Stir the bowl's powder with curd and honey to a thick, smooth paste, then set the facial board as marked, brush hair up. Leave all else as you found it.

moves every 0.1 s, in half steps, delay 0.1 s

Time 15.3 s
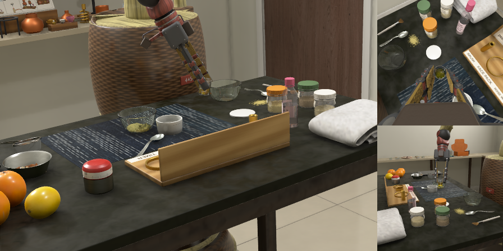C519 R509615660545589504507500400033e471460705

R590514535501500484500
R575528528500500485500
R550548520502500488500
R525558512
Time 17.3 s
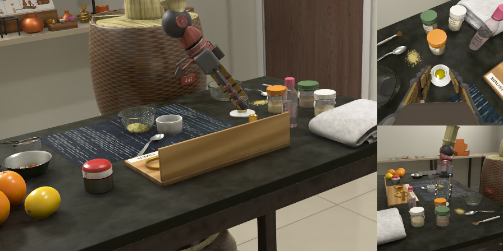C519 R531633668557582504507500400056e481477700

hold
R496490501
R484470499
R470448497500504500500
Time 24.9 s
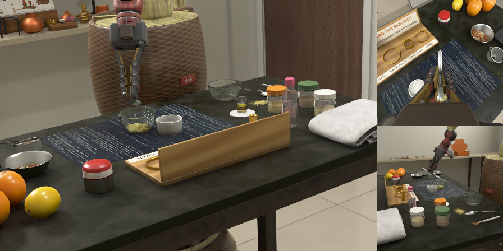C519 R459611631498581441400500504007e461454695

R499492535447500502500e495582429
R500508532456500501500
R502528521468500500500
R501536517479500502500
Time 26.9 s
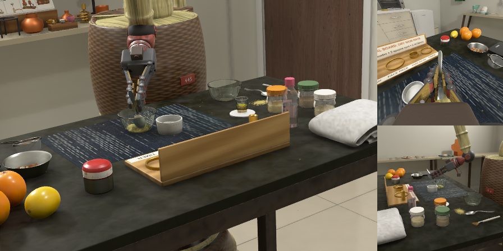C519 R463621636497550414400500504007e464484673

R462498515
R459498496
R477496472
R502496461
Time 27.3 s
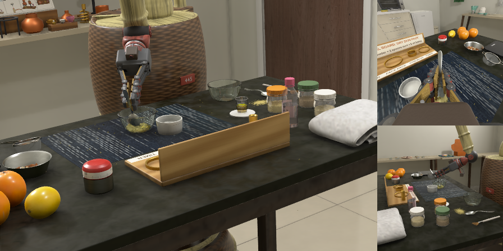C519 R456621638497550413400500504007e455485674

R534496467
R552496489
R548496521
R527496546
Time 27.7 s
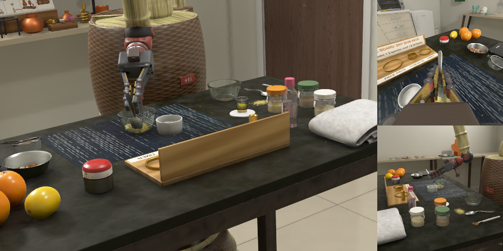C519 R463621633497550413400500504007e466484674

R491496554
R463496543
R446496512
R447496481
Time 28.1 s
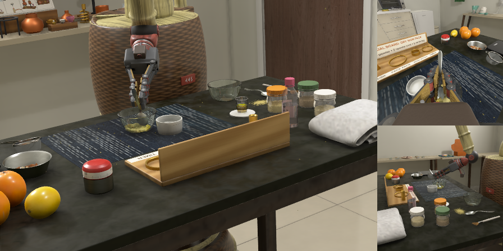C519 R462621642497550413400500504007e463486674

R472498456
R506496449
R539496464
R557494491
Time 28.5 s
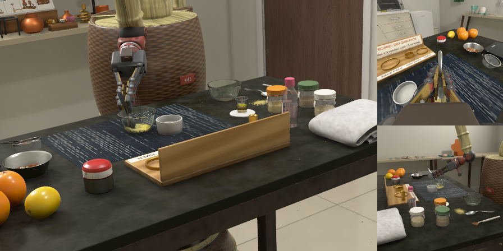C519 R457621633497550413400500504007e459484674

R551496525
R531496549
R491496556
R461498544
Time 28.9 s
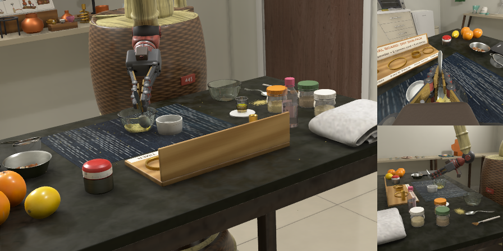C519 R465621637496550413400500504007e468484674

R443498514
R445498481
R473496454
R506496447
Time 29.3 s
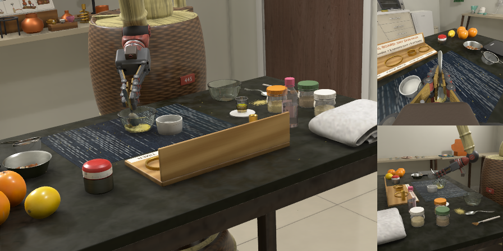C519 R456621640497550413400500504007e455485675

R541496465
R557496491
R550496526
R531496549
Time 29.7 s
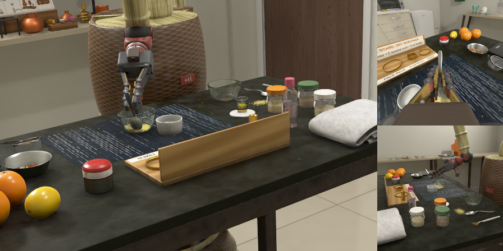C519 R462621632497550413400500504007e463483675

R493496556
R461496544
R444498512
R445498481
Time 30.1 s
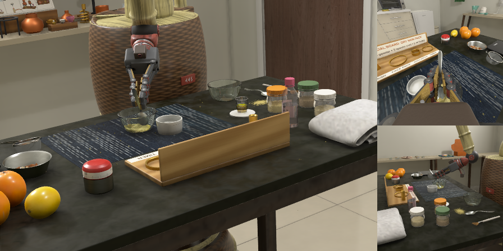C519 R462621642497550413400500504007e463485675

R474498456
R507496450
R541496465
R556496490
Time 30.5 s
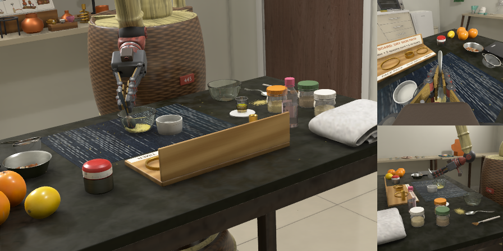C519 R456621634497550413400500503007e456484675

R549494524
R527494546
R491496554
R467498544
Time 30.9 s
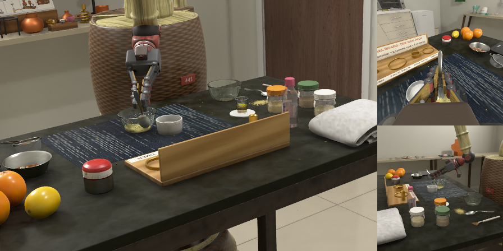C519 R465621637496550414400500504007e467484676

R469498526
hold
hold
hold
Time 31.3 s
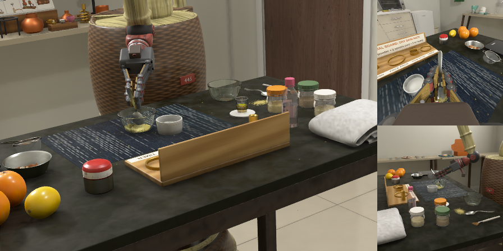C519 R460621643497550413400500504007e461486676

hold
hold
R497498503
R497498503
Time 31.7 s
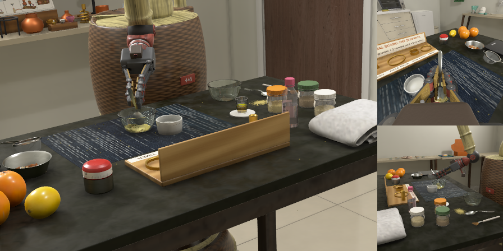C519 R461621643497550413400500504007e461486676

hold
R499496502e504502482
hold
hold
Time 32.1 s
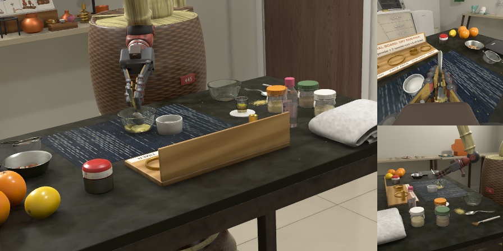C519 R460621643497550413400500504007e461486675

R499480491
R497464482500500500500
R498450479504500499500
R499448483511500499500
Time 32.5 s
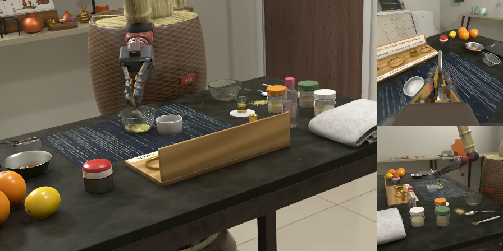C519 R460618640497550413400500504007e460482676

R500452479519500500500
R499466477532500500500
R499488470545500497500
R498506466556500497500
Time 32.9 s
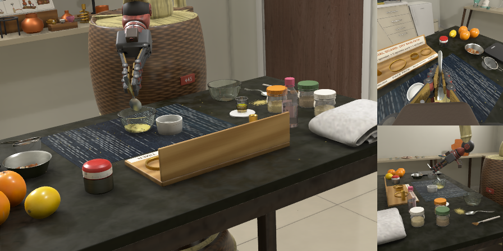C519 R460610636497561421400500504007e461463687

R498516466562500496500
R500520468566500496500
R502526475566500496500
R501528477562500496500
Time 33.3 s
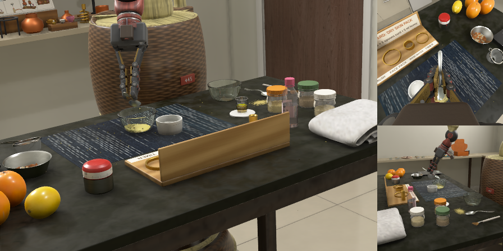C519 R460613628498588452400500504007e461452694

R507524477549504497500
R517518467533508496500
R526516452520516498500
R537518436513520498500
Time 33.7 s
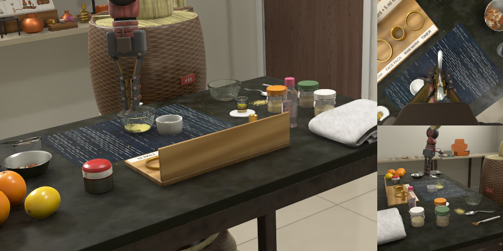C519 R461618622499599486400500506007e462458685

R540522427511524497500
R539530430509526497500
R525544455507524498500
R509558486505520497500
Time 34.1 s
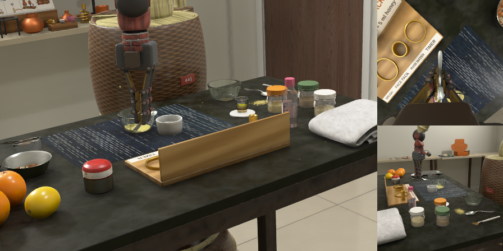C519 R469623608499600496403500523007e467469674

R498558508503514497500
R494546511503510499500
R498530508501506498500
R500522506
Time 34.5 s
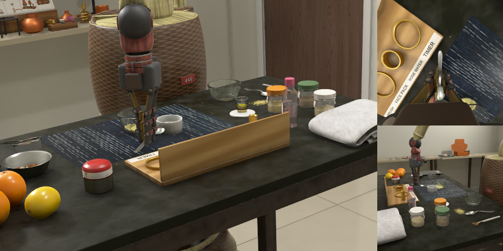C519 R469635606500600499406500534007e467479667

hold
R499502502
R499496502
hold
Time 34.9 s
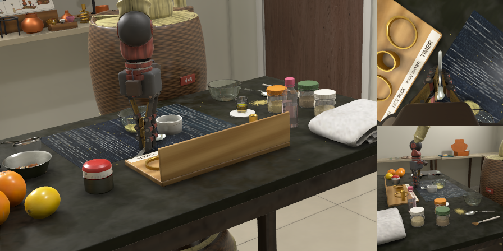C519 R469638606501600499406501535007e467481666

hold
R499496502502500501518
hold
hold
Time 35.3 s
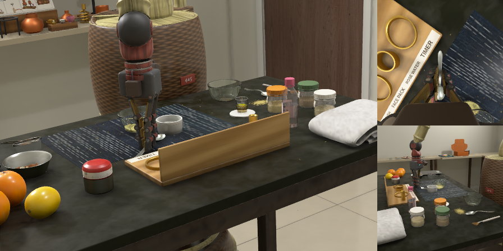C519 R469638606500600500406500535007e467481666

hold
hold
hold
hold
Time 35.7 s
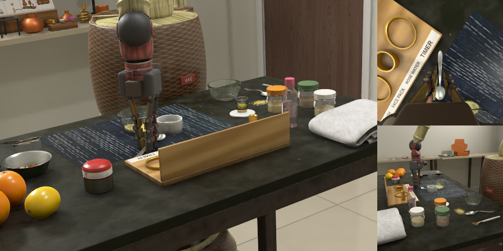C519 R469638606500600500406500535024e467481666

hold
R501486503
R501464503
R501440504497498501500
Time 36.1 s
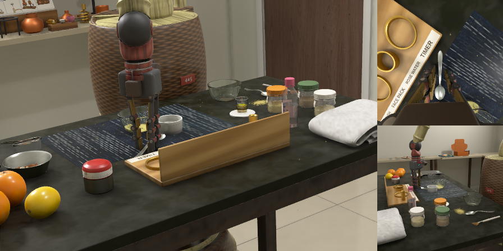C519 R469637606500600500406500535026e467479667

R501424509500492500500
R505426516500484500500
R508440521500470500500
R513460533500458500540
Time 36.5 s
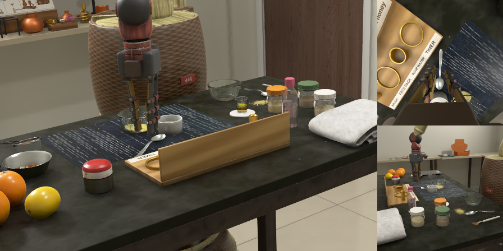C519 R470623608500600499404500527026e467469674

R515474538500446500540
R516484543502440501540
R517490545501438503540
R518494543499438502540
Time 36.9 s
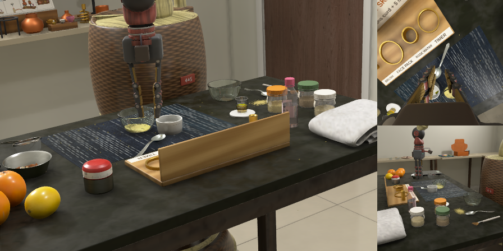C519 R473619616500600500401500489034e469464679

R517498545500438500540
R517498545500438500540
R517498545500438500533
R517496545500438500500
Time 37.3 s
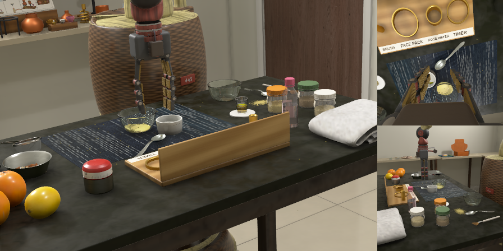C519 R476619623500600499412500452064e471461682

R518498543500438500500
R518498543500438500500
R517500545502438501500
R515504540500444500500
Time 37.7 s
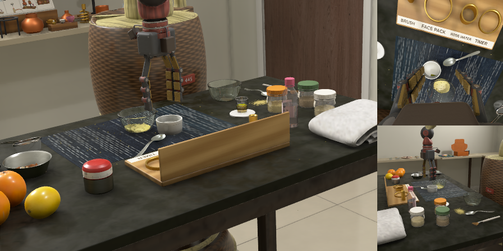C519 R480619632500600499442500419088e473459685

R513516533500456500500
R507520523500470500500
Re510508480
R501500503
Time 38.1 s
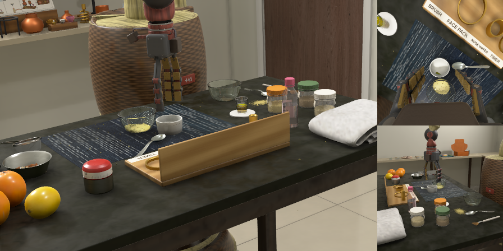C519 R482622639500600500471500404088e475459686

hold
hold
hold
hold
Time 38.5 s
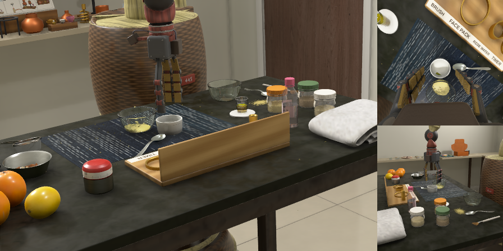C519 R482623639500600500472500404088e475459685

hold
hold
R501496503
hold
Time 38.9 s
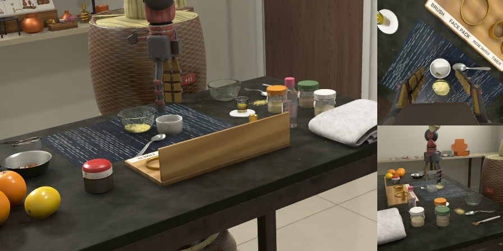C519 R482623639500600500472500404088e475459685

hold
hold
hold
hold
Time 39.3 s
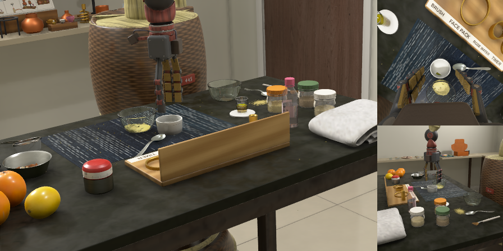C519 R482622639500600500472500404088e475459685

hold
hold
hold
hold
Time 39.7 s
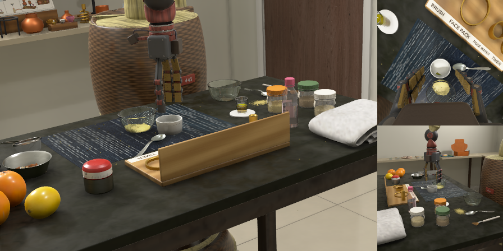C519 R482623639500600500472500404088e475459685

hold
R500522500
R500544500500502500500
R499554502500504500500
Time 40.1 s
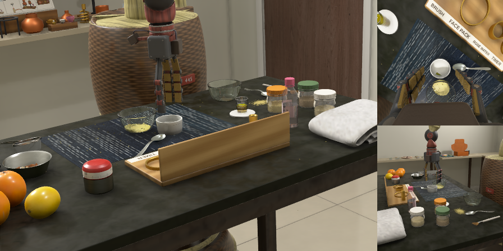C519 R482624638500600500472500404088e475460684

R498544499
R499532504
R499520504
R501508504
